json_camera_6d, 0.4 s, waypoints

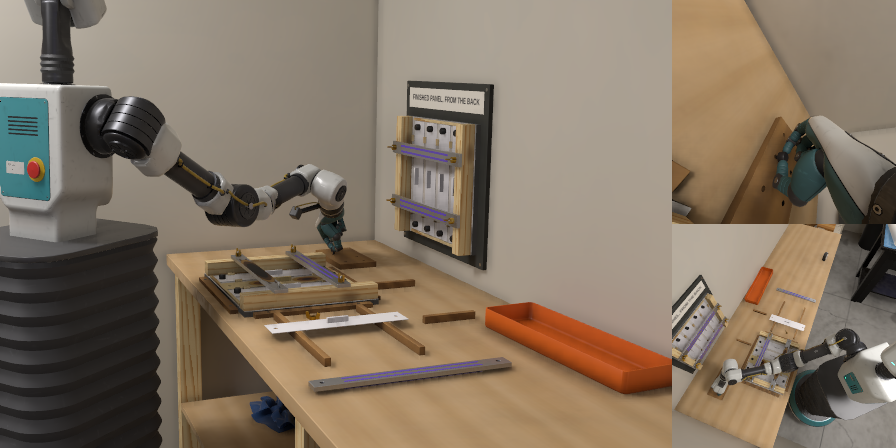R 0 73 2319, 34 89 30, -36 -17 92, 4, tips 17 33 106, 18 60 108, 7 44 65, -10 42 58, -22 41 52. Base. Camera 509, 1 -98 -18
{"arm": {"position": [0.000, 0.073, 2.319], "rotation": [-0.868, 0.420, -0.264, -0.361, -0.170, 0.917], "gripper": 0.004, "thumb": [0.017, 0.033, 0.106], "index": [0.018, 0.060, 0.108], "middle": [0.007, 0.044, 0.065], "ring": [-0.010, 0.042, 0.058], "little": [-0.022, 0.041, 0.052]}, "base": [0.000, 0.000, 0.000]}

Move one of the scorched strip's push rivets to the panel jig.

{"arm": {"position": [0.000, 0.081, 2.320], "rotation": [-0.868, 0.420, -0.265, -0.362, -0.170, 0.917], "gripper": 0.001, "thumb": [0.018, 0.035, 0.105], "index": [0.018, 0.056, 0.107], "middle": [0.007, 0.044, 0.065], "ring": [-0.010, 0.042, 0.058], "little": [-0.021, 0.041, 0.052]}, "base": [0.000, 0.000, 0.000]}
